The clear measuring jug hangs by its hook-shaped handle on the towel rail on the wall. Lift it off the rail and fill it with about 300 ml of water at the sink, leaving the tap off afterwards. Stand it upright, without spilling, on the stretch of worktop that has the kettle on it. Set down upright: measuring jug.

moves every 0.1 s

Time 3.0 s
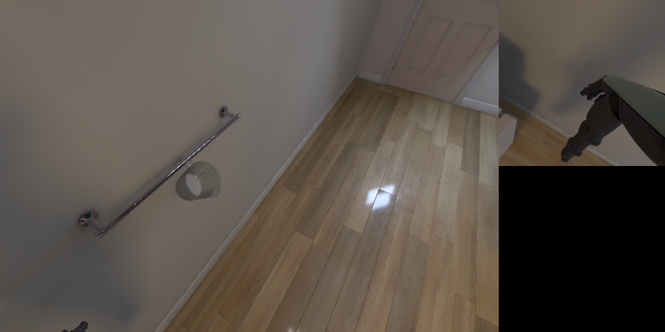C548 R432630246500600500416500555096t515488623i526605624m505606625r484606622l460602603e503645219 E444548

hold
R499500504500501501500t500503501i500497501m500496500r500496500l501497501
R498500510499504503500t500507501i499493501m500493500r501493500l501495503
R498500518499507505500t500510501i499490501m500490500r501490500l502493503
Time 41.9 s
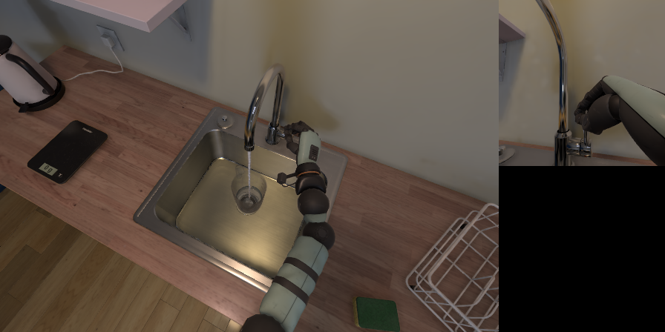C562 R529644357460545580544432559000t515543623i521551625m505553625r489549621l472549610e507637227 E526561

hold
hold
hold
hold
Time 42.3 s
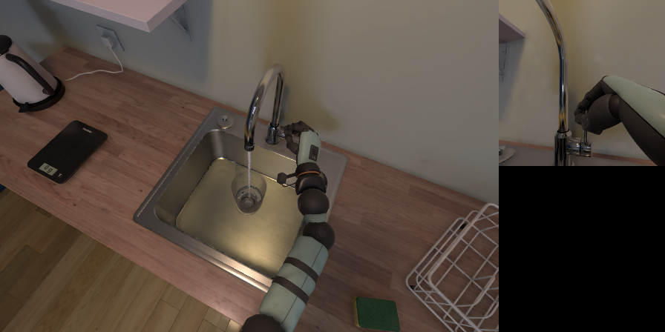C562 R529644357460545580544432559000t515543623i521551625m505553625r489549621l472549610e507637227 E526561

hold
hold
Rt499530484r501492495
hold
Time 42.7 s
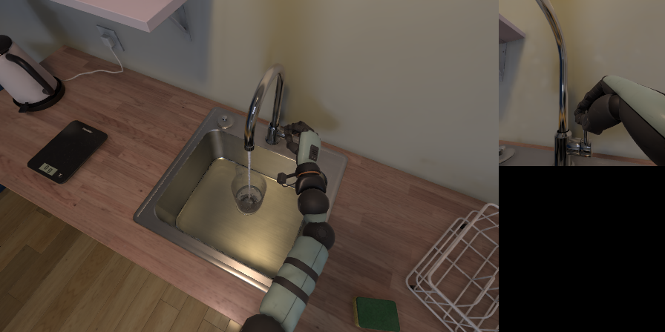C562 R529644357460545580544432559000t515543623i521551625m505553625r489549621l472549610e507637227 E526561

hold
hold
hold
hold
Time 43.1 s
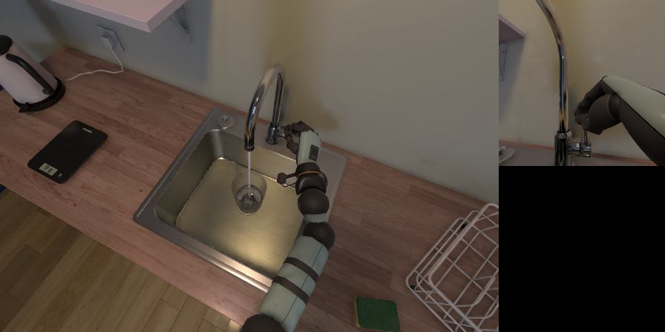C562 R529644357460545580544432559000t515543623i521551625m505553625r489549621l472549610e507637227 E526561

hold
R508501496498501500500
R510498501492501503500
R513495507486501507500
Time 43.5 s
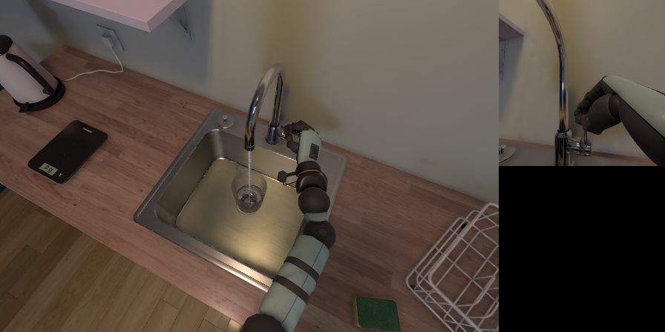C562 R529643357459548578545436563000t514542623i521549624m505552625r489549621l472549610e508637228 E526561

R517493514480501510500t500531483i499483492r501493496
R519493518477501511500t501532483i499484492
R519496518479501510500m500487492
R518498515484501508500
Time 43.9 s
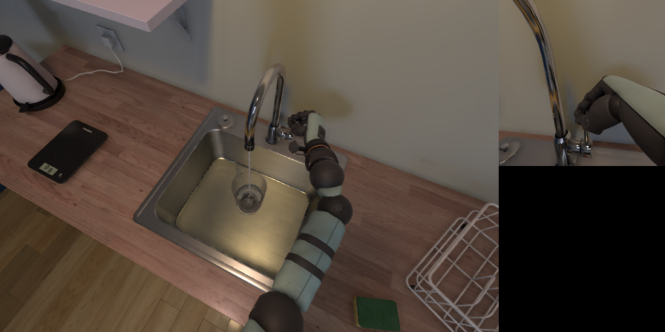C562 R533641365451562561552464578000t514542623i521549624m505551624r489548620l472549610e515627239 E526561

R515500509491501504500r500495497
R513500504
R512500501m500489493
R512500501499501500500t506536478i498481489m500493496r500500501
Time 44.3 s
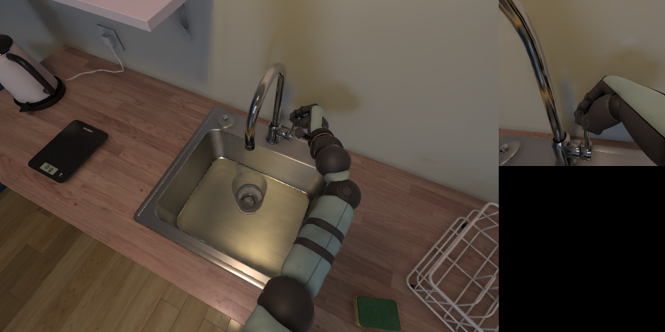C562 R534641368449565556553472580000t514541623i521549624m505550623r489546618l472549610e517622244 E526561

R512500501r500501501
Rt506536478
Rr500499500
hold
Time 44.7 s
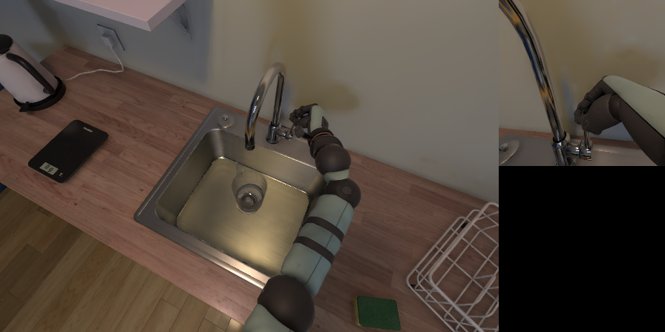C562 R534642368449565556553473580000t516542623i521549624m505550623r489547620l472549610e517622244 E526561

Rt503528485i499485492m500495497r500499500
R511498498t501510496i500495498m500498499
R510498496t499500500i500501500m500501500r500501500
R509499495t499500500l500501500
